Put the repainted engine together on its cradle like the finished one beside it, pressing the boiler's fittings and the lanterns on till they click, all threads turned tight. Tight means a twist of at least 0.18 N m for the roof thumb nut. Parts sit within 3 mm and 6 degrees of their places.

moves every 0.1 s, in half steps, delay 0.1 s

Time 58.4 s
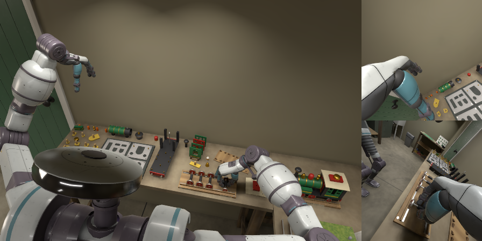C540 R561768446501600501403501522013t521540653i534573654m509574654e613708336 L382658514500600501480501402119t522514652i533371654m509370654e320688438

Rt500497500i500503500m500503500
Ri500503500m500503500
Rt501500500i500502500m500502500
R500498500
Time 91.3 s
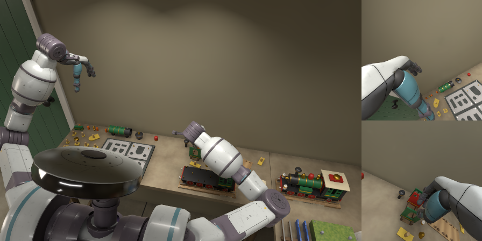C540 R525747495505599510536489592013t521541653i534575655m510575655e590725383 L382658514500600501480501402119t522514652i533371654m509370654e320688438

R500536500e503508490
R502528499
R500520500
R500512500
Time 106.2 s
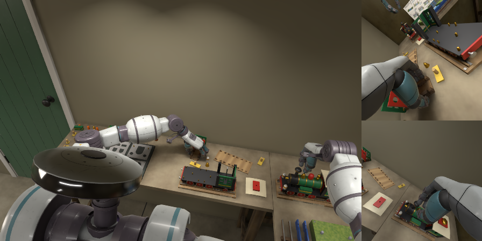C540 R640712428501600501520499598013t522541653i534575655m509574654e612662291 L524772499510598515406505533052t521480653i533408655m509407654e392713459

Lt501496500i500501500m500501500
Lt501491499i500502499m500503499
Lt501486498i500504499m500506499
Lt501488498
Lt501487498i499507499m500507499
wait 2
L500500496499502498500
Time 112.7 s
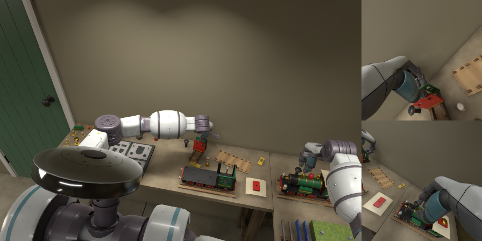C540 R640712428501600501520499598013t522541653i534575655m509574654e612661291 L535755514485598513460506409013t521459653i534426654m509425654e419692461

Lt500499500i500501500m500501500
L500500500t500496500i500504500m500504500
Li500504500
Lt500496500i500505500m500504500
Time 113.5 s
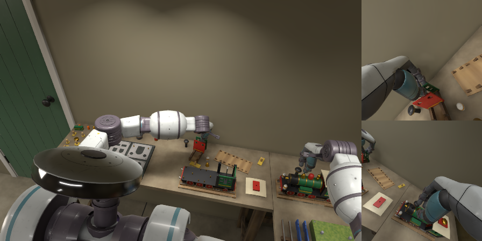C540 R640712428501600501520499598013t522541653i534575655m509574654e612661291 L535755514485598513460506409002t521455653i534433655m509432655e419692461

Lt501492497i499502498m500501498
Lt501487496i499503498m499502498
Li499504498m499504498
Lt501490497i499505498
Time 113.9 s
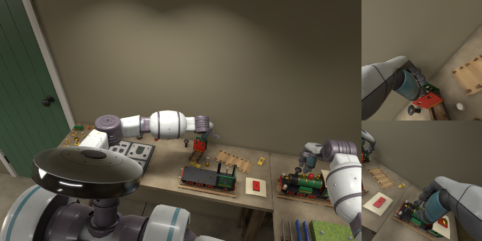C540 R640712428501600501520499598013t522541653i534575655m509574654e612661291 L535755514485598513460506409000t522452652i534433654m509431654e419692461

hold
hold
L500480500
L500456500
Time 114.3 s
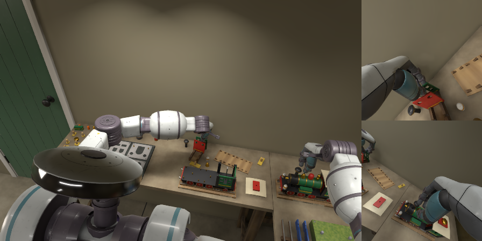C540 R640712428501600501520499598013t522541653i534575655m509574654e612662291 L535754514485598513460506409000t522452652i534433654m509431654e419692461

L501424497500498500500
L503406490500496500500e503448503
L510390481500494500500e511436500
L516386468499492503500e522436496
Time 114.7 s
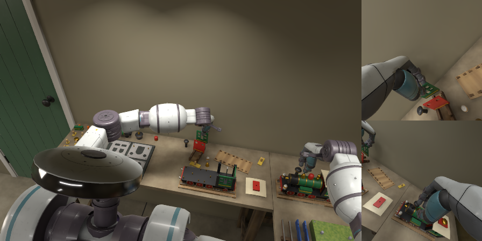C540 R640712428501600501520499598013t522541653i534575655m509574654e612662291 L535736513485598513462506408000t522452652i534433654m509431654e419682461

L526394450499490503500e535442491
L536408431498488501500e540448487
L544432413500488500500e549456484
L549454398501488502500e561464479
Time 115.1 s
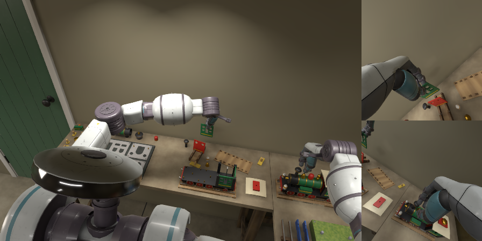C540 R640712428501600501520499598013t522541653i534575655m509574654e612661291 L542717499485598511469506405000t522452652i534433654m509431654e427671459

L553478390499490503500e563450474
L555492390499490503500e566456471
L555498390501490502500e572476469
L552506388499488503500e575502467
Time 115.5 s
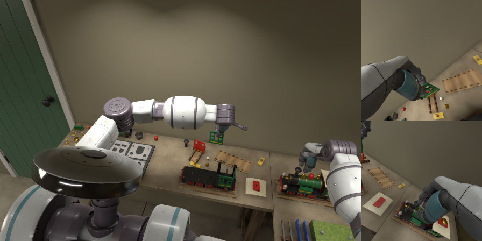C540 R640712428501600501520499598013t522541653i534575655m509574654e612662291 L553714477483598510476506403000t522452652i534433654m509431654e440664454

L552508393498490501500e574486464
L547516403498492501500e567474462
L534524432e549482471
L519528461500498500500
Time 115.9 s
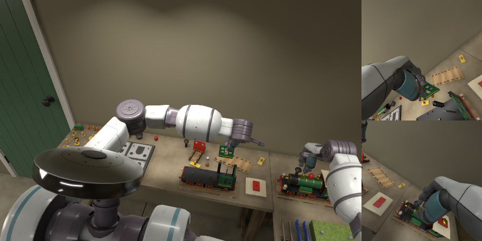C540 R640712428501600501520499598013t522541653i534575655m509574654e612662291 L562717457482598509482505402000t522452652i534433654m509431654e453661447

L507524485500498500500
L502514493
hold
hold
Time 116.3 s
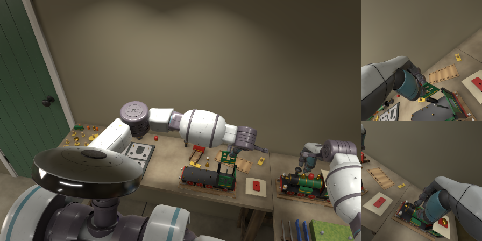C540 R640712428501600501520499598013t522541653i534575655m509574654e612662291 L563720455482598508483505402000t522452652i534433654m509431654e455663446

hold
hold
L501500502
hold
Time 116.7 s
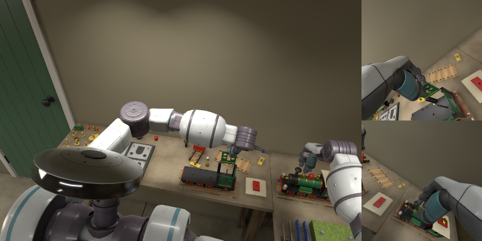C540 R640712428501600501520499598013t522541653i534575655m509574654e612662291 L563720455482598508483505402000t522452652i534433654m509431654e455663446

hold
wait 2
L502502499503502501500
L502504499504502500500
L502504499504502500500
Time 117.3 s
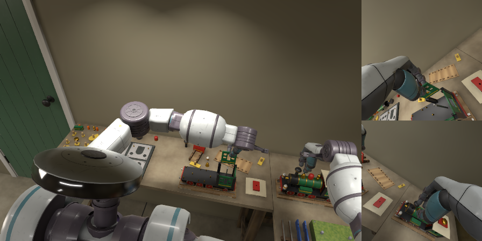C540 R640712428501600501520499598013t522541653i534575655m509574654e612662291 L563720455482598510482506402000t522452652i534433654m509431654e455663446

L502506499
L500508500
L500510500
L500510500
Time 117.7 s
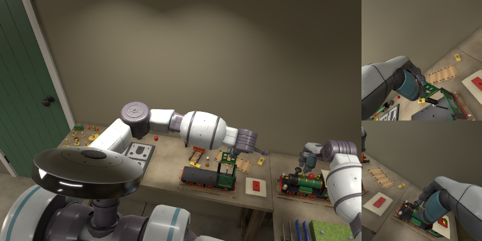C540 R640712428501600501520499598013t522541653i534575655m509574654e612662291 L563722455482598511481508402000t522452652i534433654m509431654e456663446

L500512500
L500512500
L500512500
hold
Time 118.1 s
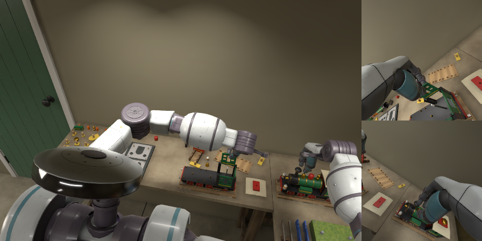C540 R640712428501600501520499598013t522541653i534575655m509574654e612662291 L563724455482598511481508402000t522452652i534433654m509431654e456665446

hold
hold
L500514500
L501530502
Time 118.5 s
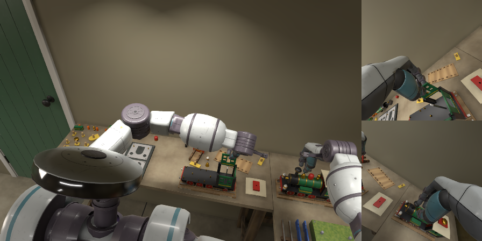C540 R640712428501600501520499598013t522541653i534575655m509574654e612662291 L563725455482598511481508402000t522452652i534433654m509431654e456665446

L501542502e504520500
L501542502e504518500
L500542500
L499544498e497536503
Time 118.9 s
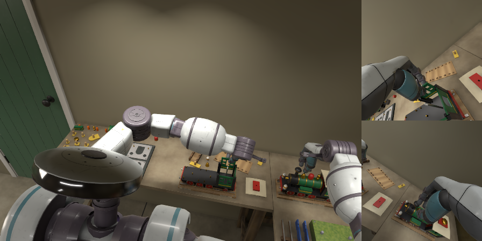C540 R640713428501600501520499598013t522541653i534575655m509574654e612662291 L564734455481598511482507402000t522452652i534433654m509431654e456670446

L500536500e499546503
L500532500e499544503
L498526501
L500516500
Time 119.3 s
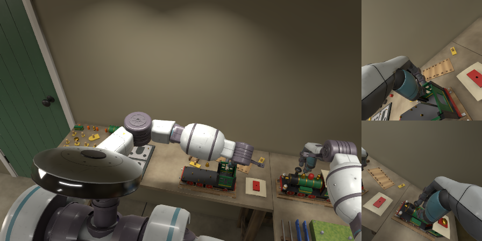C540 R640713428501600501520499598013t522541653i534575655m509574654e612662291 L563741455482598511481507402000t522452652i534433654m509431654e456678447

L500506500
hold
hold
hold
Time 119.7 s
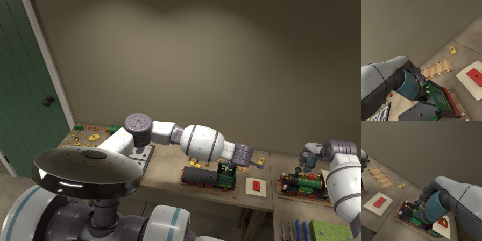C540 R640712428501600501520499598013t522541653i534575655m509574654e612662291 L563742455482598511481508402000t522452652i534433654m509432654e456678447

hold
Lt500493498i499504499m500504498
Lt500498500i500501500m500501500
Lt500501500i500499500m500499500
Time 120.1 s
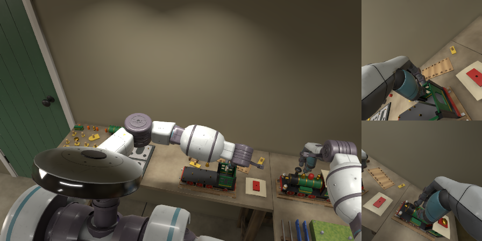C540 R640712428501600501520499598013t522541653i534575655m509574654e612662291 L563742455482598511481508402000t521453653i534433654m509431654e456678447

hold
Li500499500m500499500
Lt500501500i500499500m500499500
Lt500503500i500497500m500497500
Lt500504500i500497500m500497500
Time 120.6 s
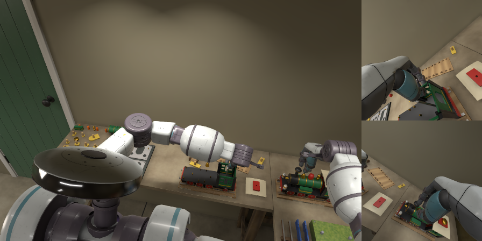C540 R640712428501600501520499598013t522541653i534575655m509574654e612662291 L563742455482598511481508402004t521454653i534431654m509430654e456678447

Lt500503500i500496500m500497500
Li500497500m500498500
L500496500
L499478503t500501500
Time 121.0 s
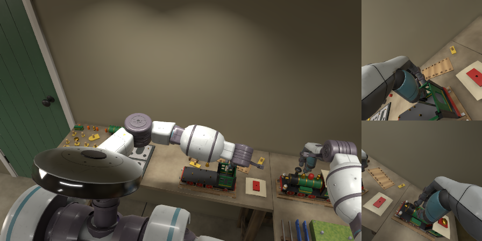C540 R640712428501600501520499598013t522541653i534575655m509574654e612662291 L563742455482598511481508402011t521458653i534427654m509426654e456678447

L495460508i500499500m500499500
L475456537497504497500
L454464571494508496500
L437478599491512493500e399488549
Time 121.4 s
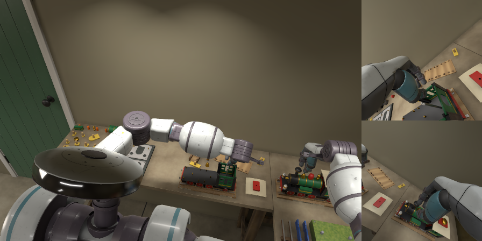C540 R640712427501600501520499598013t522541653i534575655m509574654e612662291 L561735460483598510480507402013t521458653i534426654m509425654e449675451

L430488610488514492500
L427494613488516492500
L429500612488516490500e388516538
L431506612488516490500e392518530
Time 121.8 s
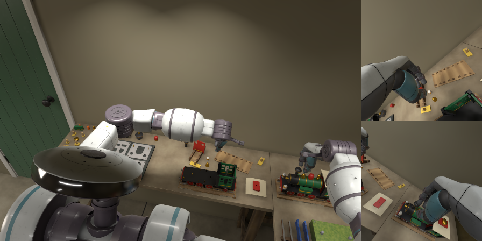C540 R640712428501600501519499598013t522541653i534575655m509574654e612662291 L547732482488599505470501405013t521458653i534426654m509425654e427676460

L430510610489516489500e398522524
L433524605490516491500e412530516
L439536594492512490500e425536511
L460546564495508493500e453536505
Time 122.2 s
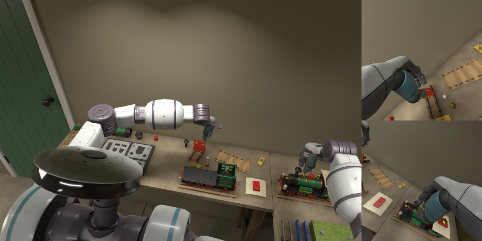C540 R640712428501600501520499598013t522541653i534575655m509574654e612661291 L533736503495600498459496409013t521458653i534426654m509425654e409681463

L479546534496506495500e471530502
L494530513e489518500
L496516506
hold
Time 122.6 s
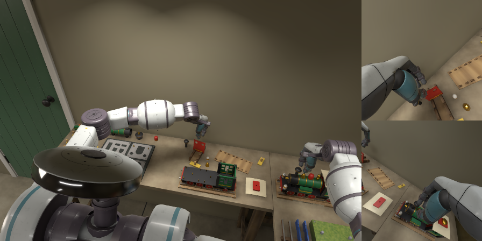C540 R640712428501600501520499598013t522541653i534575655m509574654e612661291 L529743510498600495456495410013t521458653i534426654m509425654e405685463

hold
hold
hold
hold
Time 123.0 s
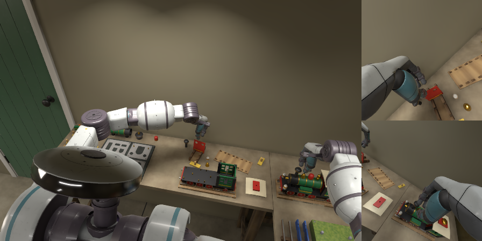C540 R640712428501600501520499598013t522541653i534575655m509574654e612661291 L529744510498600496456495410013t521458653i534426654m509425654e405686463

L500512496506496498500
L498524494509492496500
L498538494
L499538498
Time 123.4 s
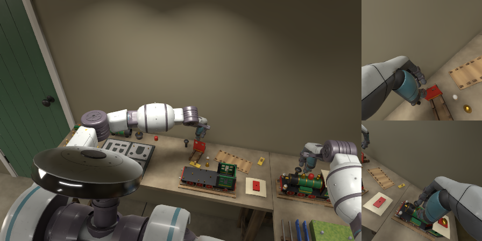C540 R640712428501600501520499598013t522541653i534575655m509574654e612661291 L528748509499600500459499409013t521458653i534426654m509425654e404688463

L500536500500498500500
L500530500
L500520500
L500512500
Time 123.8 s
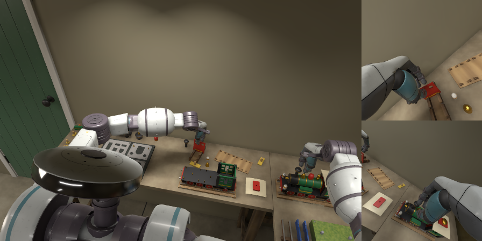C540 R640712428501600501520499598013t522541653i534575655m509574654e612661291 L528754509499600499460499408013t521458653i534426654m509425654e405692463

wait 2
Li500501500m500501500
Lt500497500i500504500m500504500
hold
Lt500497500i500504500m500504500
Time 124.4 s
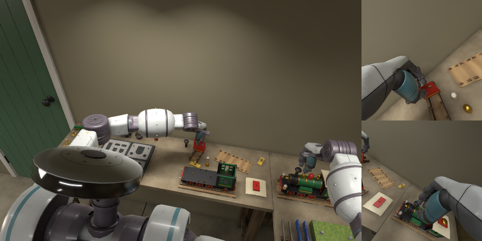C540 R640712428501600501520499598013t522541653i534575655m509574654e612661291 L528755509499600500460499408009t521457653i534428654m509427654e405693463

Lt500497500i500504500m500504500
Li500504500m500504500
Lt500497500i500505500m500504500
Lt500499500i499500500m500500499
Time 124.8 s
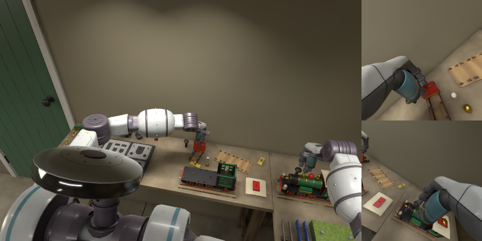C540 R640712428501600501520499598013t522541653i534575655m509574654e612661291 L528755509499600500460499408003t521455653i534432655m509432654e405693463

L500502500t501495498i499501499m500501499
Lt501490497i499503498m500503498
Lt501490497i499504498m500505498
hold
